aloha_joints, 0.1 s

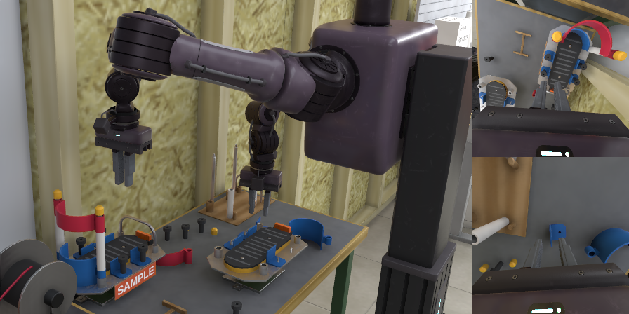R joints 86 39 -126 107 -53 -14 48, 390 -168 59, 0 0 -100, -96 -27 0, 29. L joints 119 56 -121 109 -79 12 -121, 468 295 278, 0 0 -100, 99 17 0, 13. Torso joints 783. Base. Camera -336 1147 760, 49 -80 -34, -84 -54 5
[2.073, 0.984, -2.115, 1.896, -1.372, 0.206, -2.109, 0.12, 1.500, 0.688, -2.191, 1.868, -0.925, -0.237, 0.844, 0.26, 0.783, 0.000, 0.000, 0.000]

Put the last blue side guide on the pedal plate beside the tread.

[2.074, 0.983, -2.114, 1.896, -1.372, 0.206, -2.109, 0.12, 1.481, 0.676, -2.197, 1.853, -0.911, -0.258, 0.841, 0.26, 0.783, 0.000, 0.000, 0.000]
